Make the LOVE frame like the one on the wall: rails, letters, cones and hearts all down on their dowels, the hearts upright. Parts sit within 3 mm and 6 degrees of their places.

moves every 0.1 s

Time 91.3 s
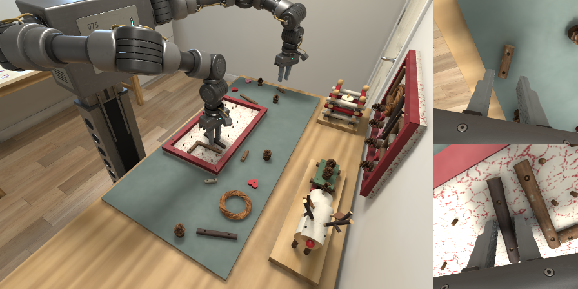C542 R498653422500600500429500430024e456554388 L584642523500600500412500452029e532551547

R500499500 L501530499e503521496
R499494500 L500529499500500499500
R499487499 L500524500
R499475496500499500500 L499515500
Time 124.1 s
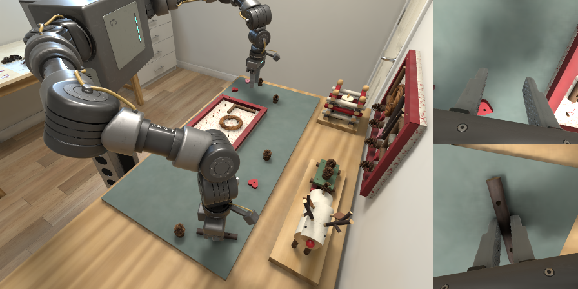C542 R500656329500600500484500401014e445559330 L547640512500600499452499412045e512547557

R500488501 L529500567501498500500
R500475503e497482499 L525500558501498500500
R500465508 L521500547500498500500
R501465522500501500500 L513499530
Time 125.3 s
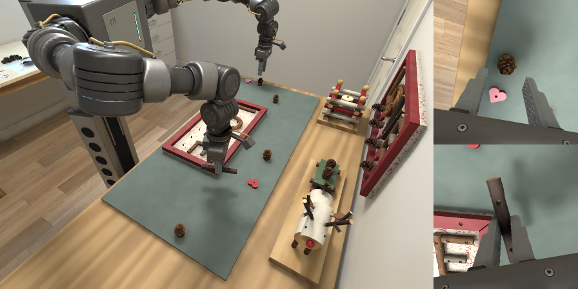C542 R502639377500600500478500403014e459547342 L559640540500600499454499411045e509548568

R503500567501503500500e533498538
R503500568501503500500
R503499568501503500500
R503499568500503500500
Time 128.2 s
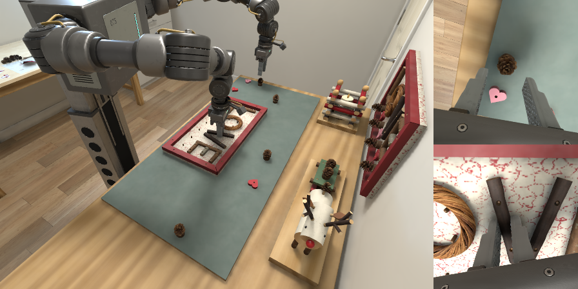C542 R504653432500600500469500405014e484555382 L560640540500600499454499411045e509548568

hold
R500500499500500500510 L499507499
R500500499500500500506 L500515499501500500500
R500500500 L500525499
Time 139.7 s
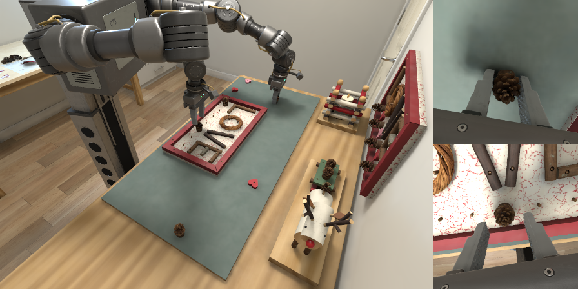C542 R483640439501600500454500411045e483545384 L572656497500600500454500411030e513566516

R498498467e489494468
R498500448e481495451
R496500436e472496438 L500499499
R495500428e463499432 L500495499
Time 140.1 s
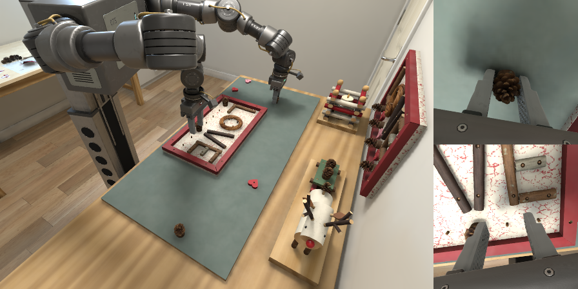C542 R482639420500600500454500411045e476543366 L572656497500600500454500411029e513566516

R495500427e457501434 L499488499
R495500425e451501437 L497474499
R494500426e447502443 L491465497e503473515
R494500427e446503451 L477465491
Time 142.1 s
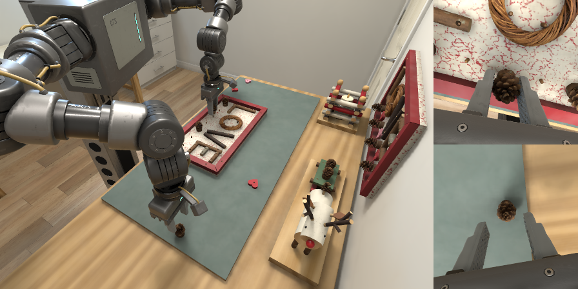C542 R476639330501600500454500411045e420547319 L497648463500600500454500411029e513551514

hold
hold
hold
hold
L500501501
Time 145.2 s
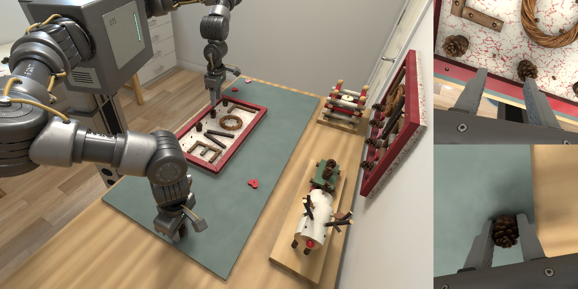C542 R475656330500600501454501411029e423557319 L501639473500600500463500407046e514545526

R500496500 L524500557500483500500e501498560
R500489501 L525500559500483500500e497498562
R500475504 L525500559500483500500e493498560
R499464508 L525500560500483500500
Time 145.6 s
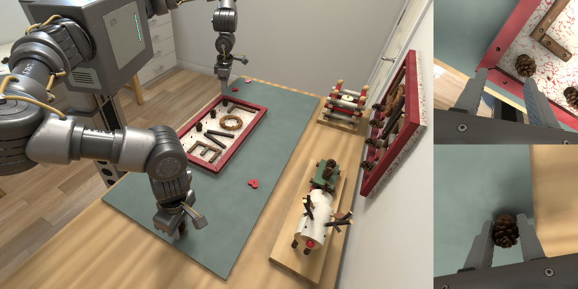C542 R475651331500600501454501411029e422555319 L511640496500600500486500401046e513544551

R498464521 L524500560500483500500
R497472536 L524500558500483500500
R496485551e516489507 L521500550501485500500
R496494559 L517500540501489500500
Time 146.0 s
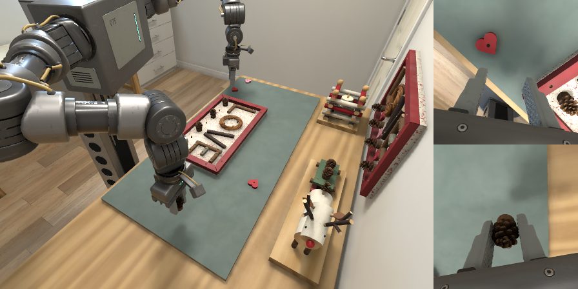C542 R474640341500600500454500411029e423549319 L519640517500600499507499400046e507545573

R496499563 L512500526501493500500
R496501565 L506500514500496500500
R495501567 L502499505
R495500566e548494528
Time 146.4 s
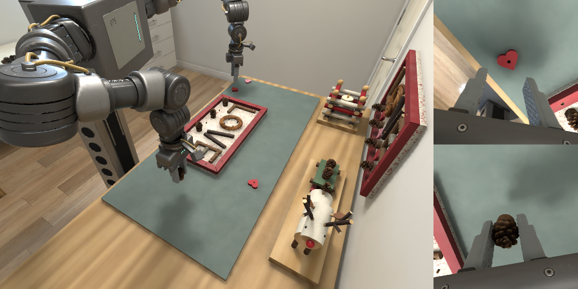C542 R472639370500600500454500411029e437548326 L523640526500600499516500401046e504546579

R496500567e553493536
R496500565e554495543
R496500566e554497549
R495500563
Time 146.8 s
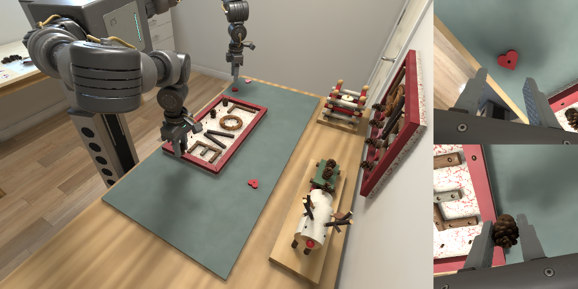C542 R471639393500600500454500411029e459545343 L523639526500600500516500401046e504546579

R495501556
R496503545 L500500500
R498512530
R499521515
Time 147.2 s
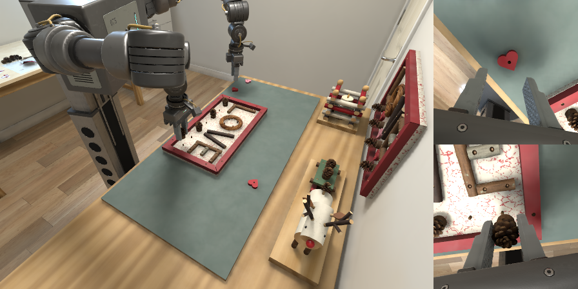C542 R469641415500600500454500411029e474547360 L524640527500600500516500401046e504546579

R499523504
R500518500
R500510500
hold
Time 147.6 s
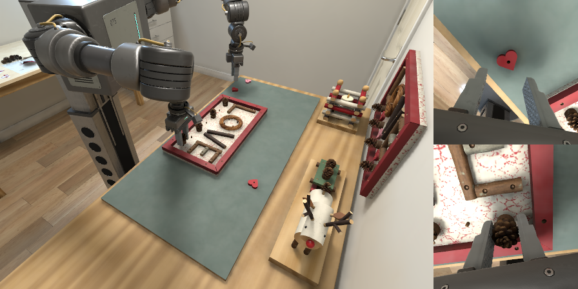C542 R469648416500600501454500411029e475554362 L524640526500600500516500401046e504546579

hold
hold
hold
R499501499
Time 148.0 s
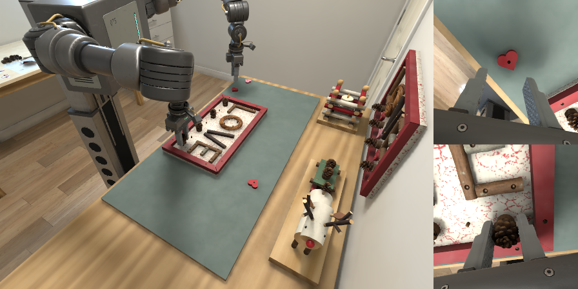C542 R469649417500600500454500411029e475555362 L524640526500600500516500401046e504546579

R498502499
R498504500499500500500
R499505500
R500506500
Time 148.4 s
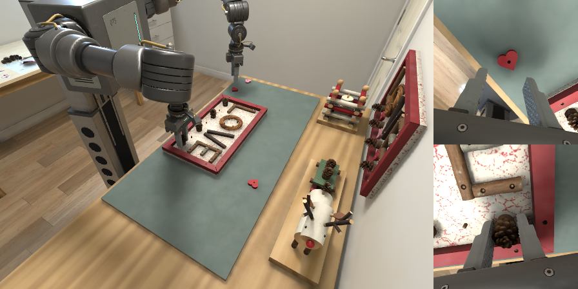C542 R468650417500600500454499411029e476556363 L524640526500600500516500401046e504546579

R500505500
R500505500
R500505500
R500504500
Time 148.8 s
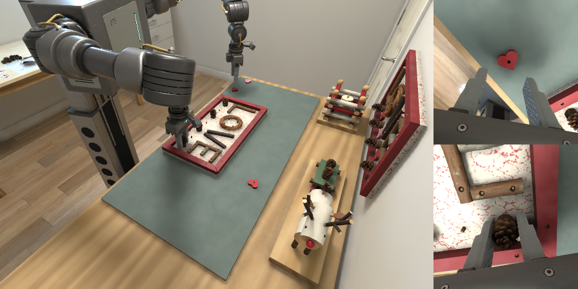C542 R469653416500600500454500411029e476558363 L523639526500600500516500401046e504546579

hold
hold
R500500500
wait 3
R500500500500500500510 L500507500
R500501500500500500508 L500516499500500499500
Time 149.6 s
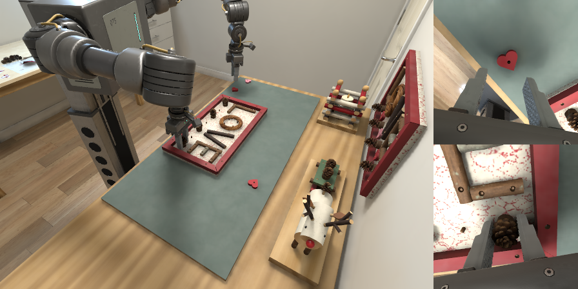C542 R468653416500600500454500411029e476558363 L524640526500600500516500401046e504546579

L500525499
R500499500 L500530500
R500494500 L500529500
R500487500 L500524500
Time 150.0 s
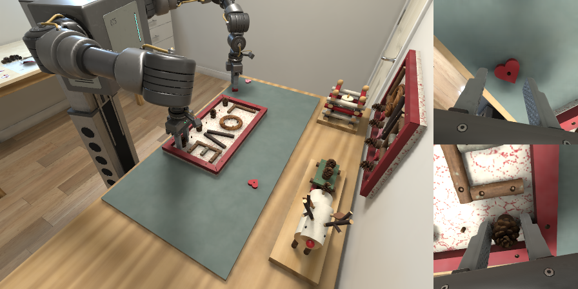C542 R469652417500600500454500411037e476558363 L524651526500600500516500401046e506554577

R500476500e499468502 L500515499
R500468499500500499509e497457503 L500508500501501500460
R501471499e495464500 L499503500501501500460
R503482497500502500500e494481496 L499501500500500500460
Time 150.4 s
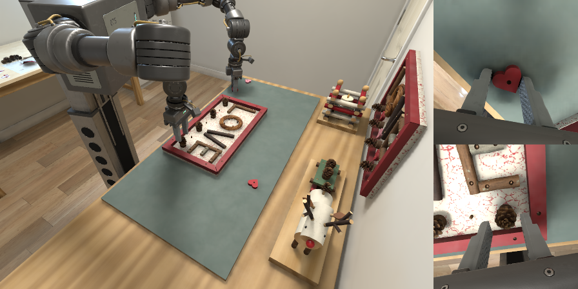C542 R469641416501600500454500411037e475544363 L524656526500600500515500401032e507557576

R513492490500508501500 L500500500500499500468
R526497482500514501500
R540500472500521500500 L500500500500500500500
R550501465500527500500 L500499499
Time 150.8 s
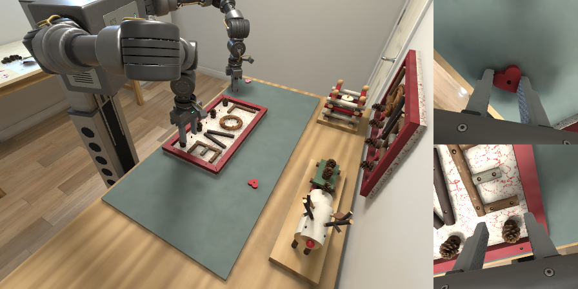C542 R478639410500600500439500421046e470543357 L524656526500600500516500401031e507557576

R555500461500530500500e487501481 L500495500
R557500459500531500500e492501489 L500488499
R558500459500531499500e497503495 L499475497500503500500
R557500460499531499500e503506502 L496465491500507500500
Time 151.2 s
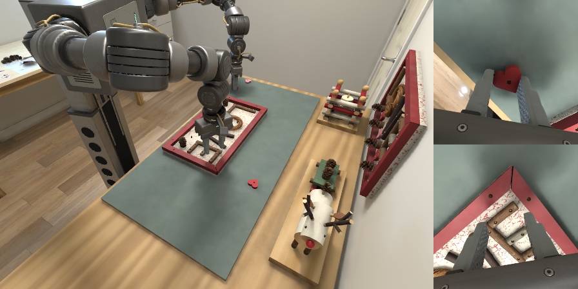C542 R501639394499600500412499453046e467544351 L523651526500600500515500401031e506554577

R557500459499531499500e508506509 L492465478500518500500
R555501460500530499500 L486473463500530500500
R549501465500526499500 L481485448500541500500e514484455
R541500471499522500500 L477493437500549500500e516487441
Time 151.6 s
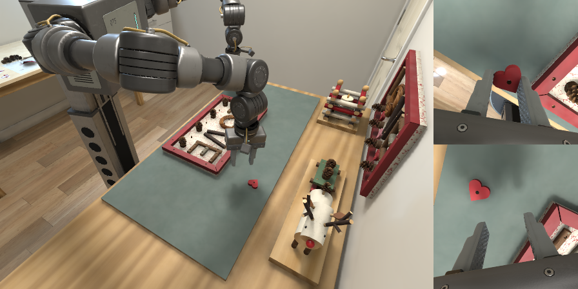C542 R523639378500600501400500493046e471547356 L519640512501600500477500403031e509545567

R527500482499514500500 L474499432501554501500
R514501491499507499500 L474500433500553501500
R505500498499503499500 L476500438499549500500
L479500448499542500500
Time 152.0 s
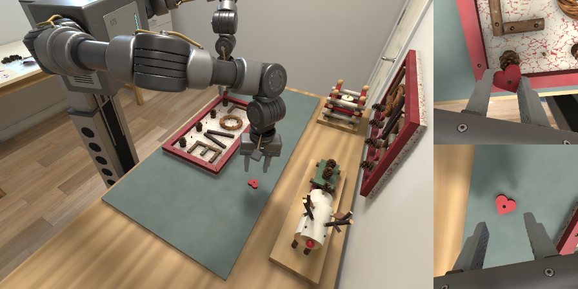C542 R530639373500600500400500507046e474549361 L509640486500600500418500443031e514543540

L485500463499530500500
L492503478500518500500
L497512491500508500500
L499521498
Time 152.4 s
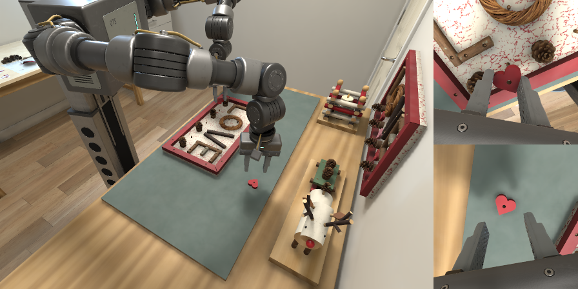C542 R530639373500600499400500507046e474549361 L504641475500600500404500471031e514544528

L500523501499500500500
L500518500
L500510500e500504497
Le500499498
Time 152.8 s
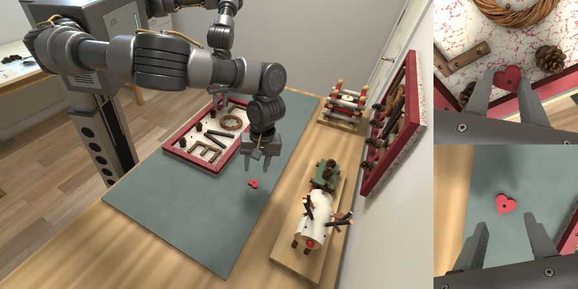C542 R530639373500600499400500507046e474549361 L504649475500600499404500471031e515550527

hold
R500500500
hold
L501501500
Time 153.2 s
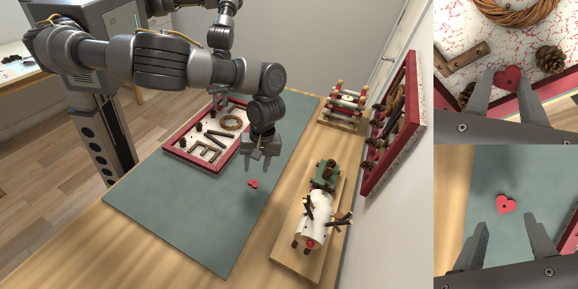C542 R530639373500600499400500507046e474549361 L504649475500600499404500471031e515549527

L501502500501500500500
L501504501
L500505501
L500505500
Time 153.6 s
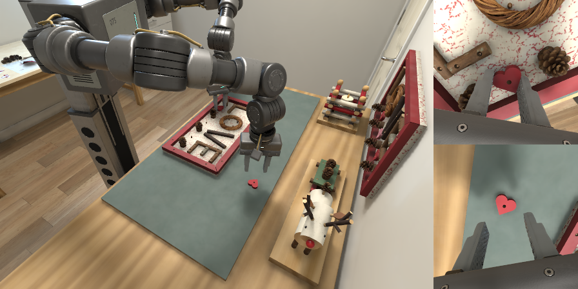C542 R530639373500600499400500507046e474549361 L505650475500600500404500471031e515550526

L500505500
L500505500
L500506500
L500504500
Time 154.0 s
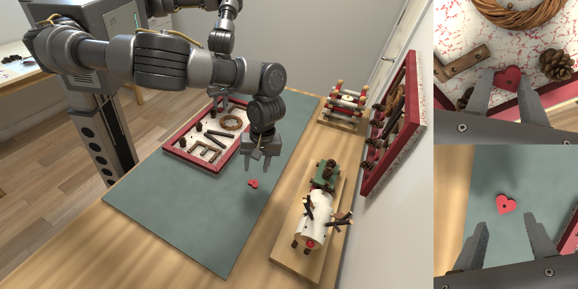C542 R530639373500600499400500507046e474549361 L505652475500600500404500471031e515552526

hold
hold
R499507500 L500501501500501500510
R499516500501500500500 L500500501500501500507
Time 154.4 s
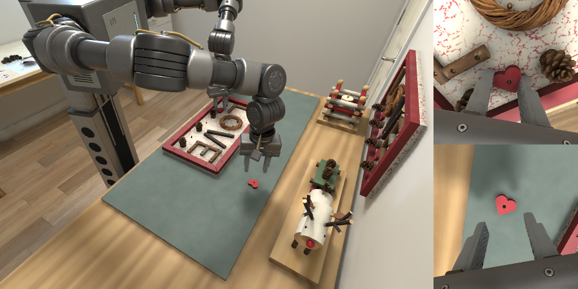C542 R530641373500600499400500507046e474549361 L505653475500600500404500471033e515552526

R498526499
R499530499 L500499500
R499529500 L500494500
R500524501 L499487500
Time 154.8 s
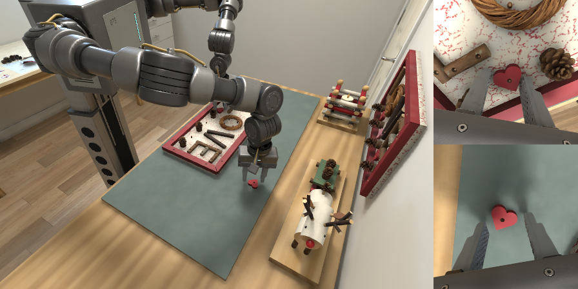C542 R530652373500600500400500507046e475557361 L505652475500600500404500471038e515552526

R500515501 L500476500
R500508500500500500460 L500468500500500500508
R500502500500500499460 L500471501
R500501500500500500460 L502481505
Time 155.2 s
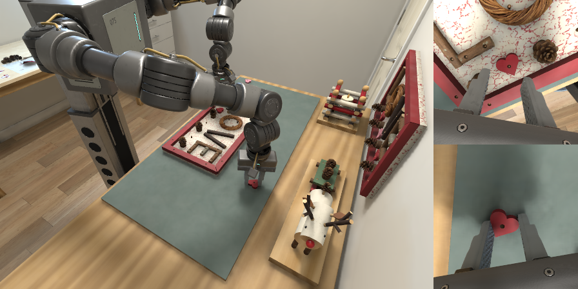C542 R530656373500600500400500507031e475560362 L505641475500600500404500472046e514544528

R500500500500501500468 L507492514500501500500
L514497526500503501500
L522500540500505501500
L527500550500506500500e497496549
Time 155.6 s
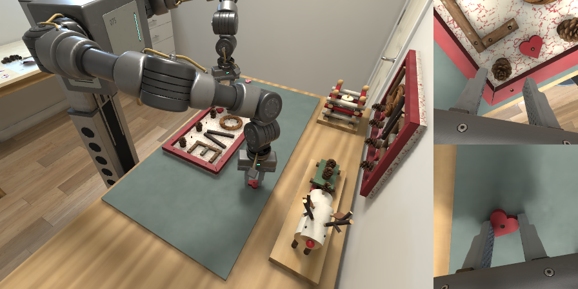C542 R530656373500600500400500508031e475560361 L511639487500600500403500476046e514542538

R500495501 L530500556500507500500e494496553
R499488501500499500500 L531500559500507500500e491497553
R498475502500497500500 L531500558500507500500e489499549
R494465506500494500500 L530500558500507500500e487499546
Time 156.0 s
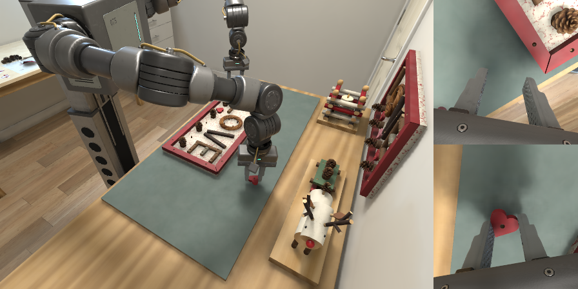C542 R530651373500600500400500506031e475557360 L523640508499600500401499485046e511541560

R484465515500485500500 L530500557500507499500e486499541
R473472526500475500500 L531500558500507499500
R462485537500464501500 L531500558501507500500
R456494545500458501500e493483495 L530499556501507500500e488509530
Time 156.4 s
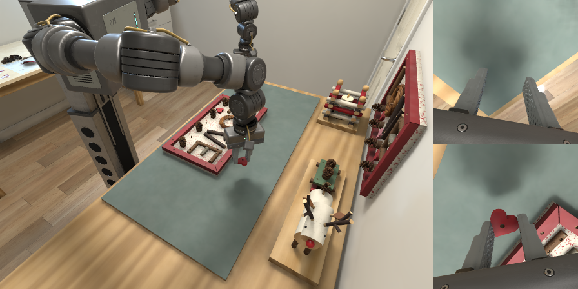C542 R518639385500600500406500467031e470547356 L536639534500600500400500496046e505541576

R452499548500454501500e497486500 L527500550500506500500
R451500548501453501500e501487506 L521501540500505499500
R451500549501452501500e505491510 L514499526
R451500548501453501500e509493516 L507499513
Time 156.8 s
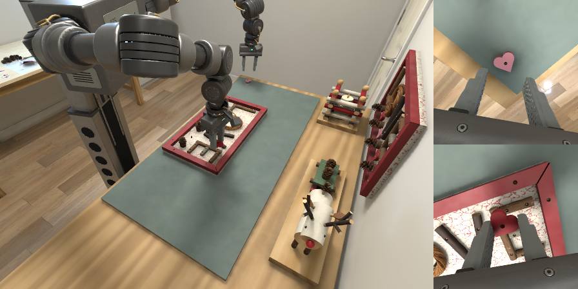C542 R498639405500600500446500416031e471541357 L544639549500600500400500501046e501543583

R451501548500454501500e514495524
R453501548500454501500e517496531
R459501542500460500500e516497531 L500500500500501500500
R466503535501467501500
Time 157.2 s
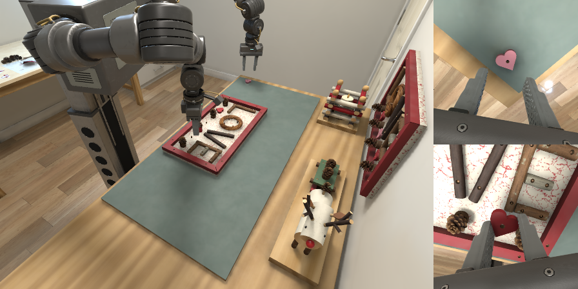C542 R480640422500600499503499400031e477539369 L544640549500600500400500502046e501544584

R478512522501479501500 L500499500500500500500
R488521512500489500500 L500499499
R495523503500496500500
R499518501
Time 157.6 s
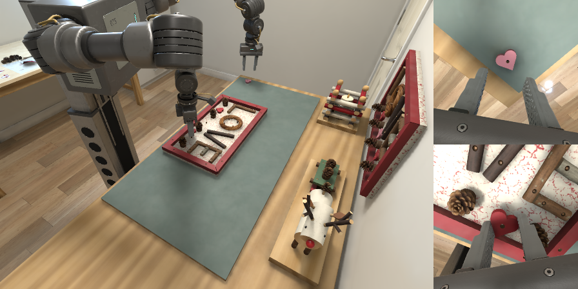C542 R476646427500600500518500402031e481545376 L544639549500600500400500502046e501544584

R500510500
R500504500
hold
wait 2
R500501500
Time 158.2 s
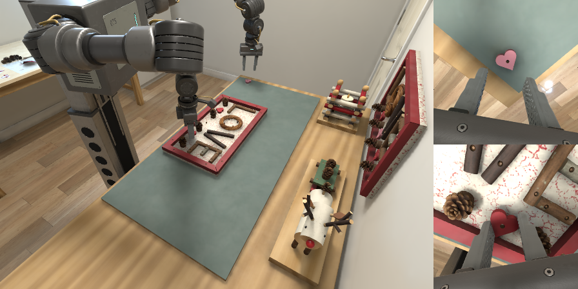C542 R476649427500600500518500402031e481548375 L544640549500600500400500502046e501544584

R499502500
R499504500
R499505500
R500506500
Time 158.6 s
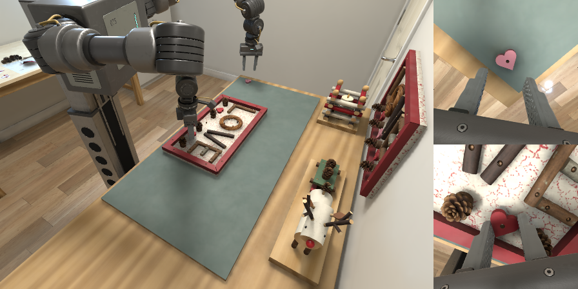C542 R476650427500600500518500402031e481549376 L544639549500600500400500502046e501544584

R500506500
R500506500
R499505500
R499504500
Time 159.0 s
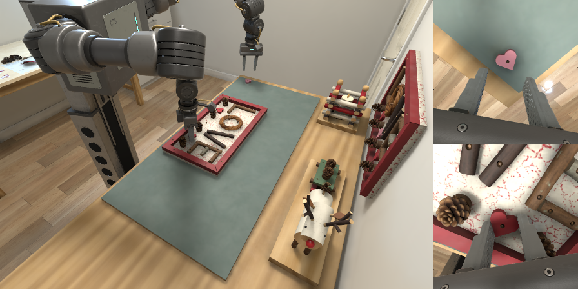C542 R476652427500600500518500402031e482551376 L544640549500600500400500502046e501544584

hold
R500501500
hold
hold
R500500500
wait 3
R500500500500500500510 L500507500
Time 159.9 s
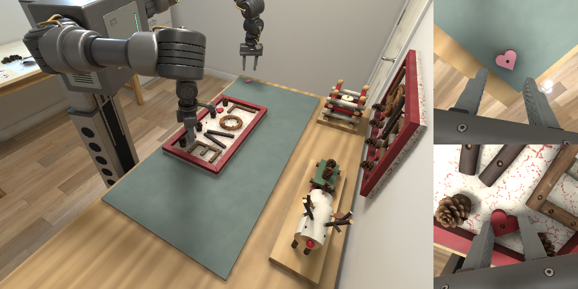C542 R476653427500600500518500402031e482552376 L544640549500600500400500502046e501544584

R500501500500500500507 L501515499
L501525499e505520497
R500500500 L501530499e505526498
R500495500 L500530500
